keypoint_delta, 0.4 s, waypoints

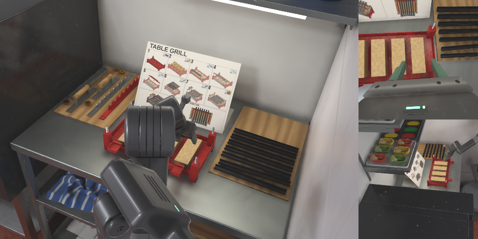R 69 843 949, 27 86 43, 91 -9 -39, 66. Base. Camera 982, 4 62 78, 100 -6 0

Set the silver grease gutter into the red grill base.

R500397499 B500500500
